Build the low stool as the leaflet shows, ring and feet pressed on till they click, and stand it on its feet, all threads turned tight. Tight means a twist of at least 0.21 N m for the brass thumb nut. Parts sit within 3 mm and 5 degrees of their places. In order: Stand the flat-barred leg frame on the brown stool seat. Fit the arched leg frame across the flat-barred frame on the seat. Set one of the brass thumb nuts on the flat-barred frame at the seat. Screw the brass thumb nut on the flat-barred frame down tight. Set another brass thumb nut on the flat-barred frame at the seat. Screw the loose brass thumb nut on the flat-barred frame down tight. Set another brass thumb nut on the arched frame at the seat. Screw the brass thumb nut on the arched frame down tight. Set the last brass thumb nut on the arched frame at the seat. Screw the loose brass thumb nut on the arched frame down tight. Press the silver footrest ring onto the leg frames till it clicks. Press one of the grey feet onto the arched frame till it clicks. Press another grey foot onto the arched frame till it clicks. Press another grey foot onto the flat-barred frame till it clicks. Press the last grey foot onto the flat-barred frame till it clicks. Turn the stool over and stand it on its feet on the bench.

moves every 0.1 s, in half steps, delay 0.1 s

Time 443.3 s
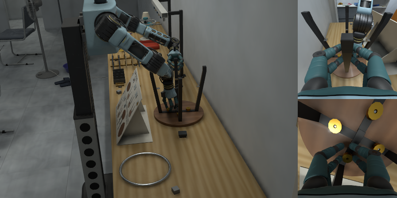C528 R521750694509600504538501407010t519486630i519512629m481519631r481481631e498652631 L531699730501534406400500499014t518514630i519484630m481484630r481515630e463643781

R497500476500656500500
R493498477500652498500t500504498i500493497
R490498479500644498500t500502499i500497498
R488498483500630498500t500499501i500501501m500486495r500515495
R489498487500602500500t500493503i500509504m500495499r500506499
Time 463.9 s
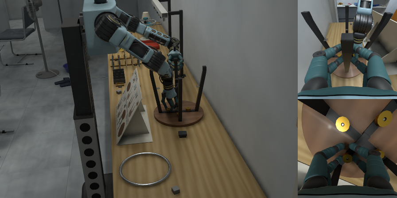C528 R521750695508600505556500417005t519488629i519509628m481518631r481481631e498651632 L531699730501534406400500499014t518515630i519484630m481484630r481515630e463643781

R499498476500654500500t500503499i500496498
R495498474500656500500t500497502i500505502m500490496r500510497
R489498477500658498500t500496502i500506502m500491497r500509497
R485498477498658498500t500494502i500509503m500495498r500505498
R488498485498606498500t500492502i500512504m500499500r500501500
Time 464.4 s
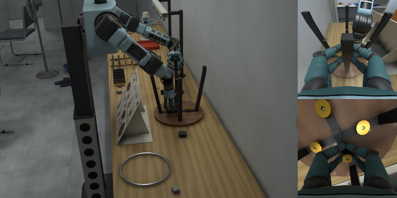C528 R521750691508600496455500411001t519489629i519506627m481518631r481481631e495655632 L531699730501534406400500499014t518515630i519484630m481484630r481515630e463643781

R498498496500514500500t500493502i500511503m500501500r500499500
R505498508500426500500m500501500
R508498513500372500500i500504501
R508498517500352500500r500501500
R504498520500346500500
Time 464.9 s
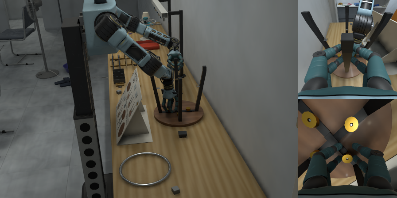C528 R521750690508600494446499416022t519481631i519519630m481520631r481479631e495655632 L531699730501534406400500499014t518515630i519484630m481484630r481515630e463643781

R500498518500350500500r500502500
R494498519500356500500
R492498515500366500500t500505500i500496500m500495500r500501500
R489500513502376500500t500502500i500497500m500496499r500504499
R489498509502402500500t500505498i500492497m500490497r500511497
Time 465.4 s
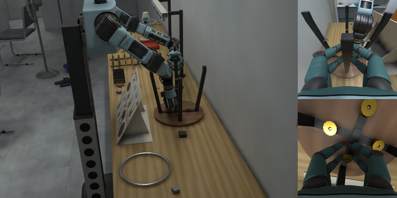C528 R521750695509600503543499410021t519481631i519519631m481521631r481479632e498651633 L531699730501534406400500499014t518515630i519484630m481484630r481515630e463643781

R492498503502440500500t500508497i500486495m500484494r500517494
R496498500500472500500t500510496i500484493m500481492r500520492
Rm500481492
R498498498i500494497
Rt500499500i500501500m500485494r500515494
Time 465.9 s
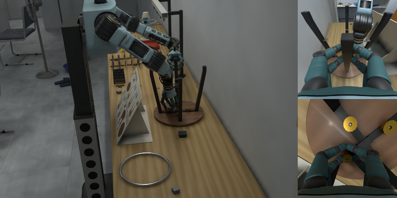C528 R520750696507600507577499437000t519491628i519504626m481518631r481481631e499650633 L531699730501534406400500499014t518515630i519484630m481484630r481515630e463643781

R498498496500508500500t500493502i500510503m500496498r500505498
R503498492500548500500i500511504m500497499r500504499
R507498487502594502500t500496502i500506503m500493498r500507498
R508500481502632502500t500504499i500495499m500485495r500515495
R508500479502650500500t500508497i500487495m500481493r500520492
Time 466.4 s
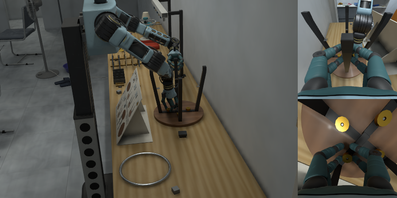C528 R521750695508600506563500422011t519485630i519513629m481519631r481481631e498651632 L531699730501534406400500499014t518515630i519484630m481484630r481515630e463643781

R501498476500656500500
R497498476500656498500i500493496m500482492
R493498477500652498500t500499500i500501500m500486495r500515494
R490498479500644498500t500496501i500505502m500491497r500510496
R488498483500630500500t500495502i500507503m500493498r500508498
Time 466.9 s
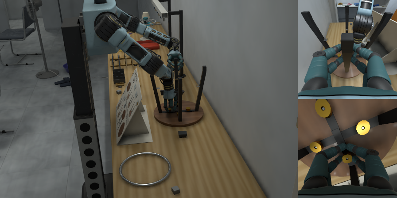C528 R521750691509600496456500410000t519490628i519505626m481518631r481481631e496654632 L531699730501534406400500499014t518515630i519484630m481484630r481515630e463643781

R489498487500602500500t500493503i500511504m500498499r500503499
R494500497500526500500t500492503i500512504m500501500r500499500
R502500504500444500500
R507498511500384500500
R510498515500356500500
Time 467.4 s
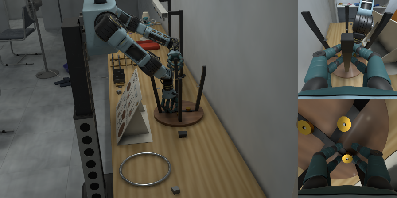C528 R520751690507600494431500427021t519481631i519518631m481521631r481479631e494655632 L531699730501534406400500499014t518515630i519484630m481484630r481515630e463643781

R506498517500348500500r500501500
R502498518500354500500
R497498512500392500500r500502500
hold
hold
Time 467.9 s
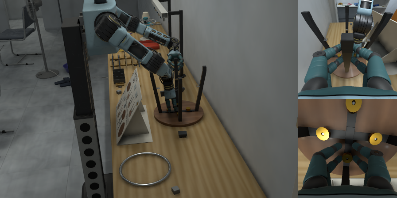C528 R521750693509600501516500401023t519480631i519519631m481520631r481479631e497652632 L531699730501534406400500499014t518515630i519484630m481484630r481515630e463643781

hold
hold
Rr500502499
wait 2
R500500500t500497500i500504500m500503500r500498499
R498502500500494498500
R496502504500462498500r500498500
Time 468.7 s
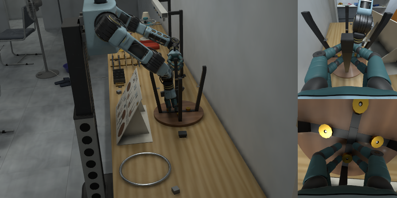C528 R522751694509600502522500402025t519479631i519521631m481521631r481479631e498652632 L531699730501534406400500499014t518515630i519484630m481484630r481515630e463643781

R493500509500426498500
R491498511500396500500
R489498511502390500500t500507500i500494500m500494500r500505500
R491498507500416500500t500506498i500493498m500494498r500506498
Rt500519492i500472488m500472488r500528488
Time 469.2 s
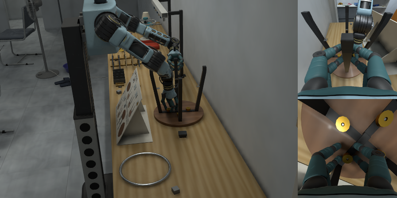C528 R520751696507600507569500428024t519480631i519521631m481521631r481479631e498651633 L531699730501534406400500499014t518515630i519484630m481484630r481515630e463643781

R496498500500480500500t500530481i500456468m500455468r500545469
Rt500535473i500453452m500448450r500552450
Rt500524482i500466466m500450454r500550454
Rt500519487i500472476m500454463r500546463
Rt500514492i500479484m500459472r500541472
Rt500508495i500485489m500465479r500535479
Rt500502498i500493495m500473486r500527486
Rt500497501i500502500m500481492r500519492
Rt500491504i500511504m500491497r500509497
